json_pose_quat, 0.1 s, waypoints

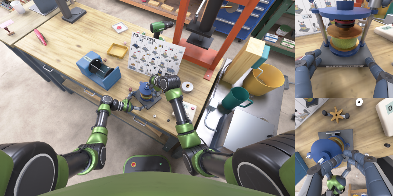R 532 -50 1044, 11 9 -99, -75 -64 -14, 5, tips 0 -11 142, 12 8 145, -12 16 146. L 532 41 934, 57 -69 -45, -79 -61 -7, 109, tips 0 63 146, 12 -63 147, -12 -64 147. Base. Camera 93 -2 1802, 46 -1 -89, -2 -100 0
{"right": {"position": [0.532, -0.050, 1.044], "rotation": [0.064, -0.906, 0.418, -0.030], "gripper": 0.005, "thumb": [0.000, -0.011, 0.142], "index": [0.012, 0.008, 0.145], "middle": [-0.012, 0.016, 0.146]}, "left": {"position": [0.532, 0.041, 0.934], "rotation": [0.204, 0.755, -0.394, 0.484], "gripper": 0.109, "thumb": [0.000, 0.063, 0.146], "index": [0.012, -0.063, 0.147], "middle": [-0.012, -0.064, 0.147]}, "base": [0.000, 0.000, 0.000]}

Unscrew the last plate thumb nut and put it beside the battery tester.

{"right": {"position": [0.533, -0.050, 1.043], "rotation": [0.068, -0.947, 0.313, -0.022], "gripper": 0.000, "thumb": [0.000, 0.005, 0.135], "index": [0.012, -0.006, 0.138], "middle": [-0.012, -0.002, 0.139]}, "left": {"position": [0.530, 0.041, 0.922], "rotation": [0.196, 0.758, -0.400, 0.477], "thumb": [0.000, 0.064, 0.146], "index": [0.012, -0.062, 0.147], "middle": [-0.012, -0.063, 0.148]}}
